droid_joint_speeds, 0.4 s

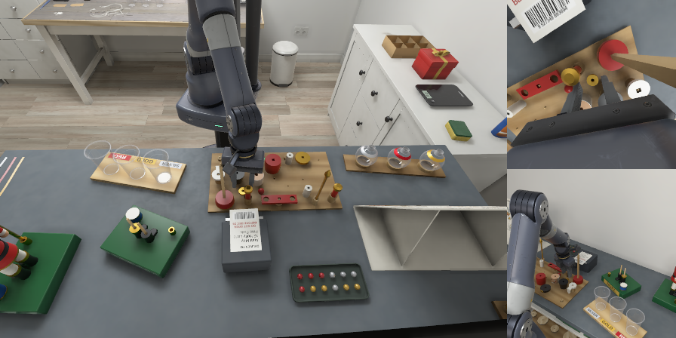R joints -36 38 92 -5 42 30, 448 263 59, 14 2 -99, 16 -99 0, 38. Torso joints 511. Base. Camera 839 378 667, -59 -13 -79, -25 97 3

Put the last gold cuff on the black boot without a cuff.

[0.00, 0.10, 0.02, -0.01, -0.12, 0.02, 0.65, 0.000, 0.000, 0.000, 0.000]
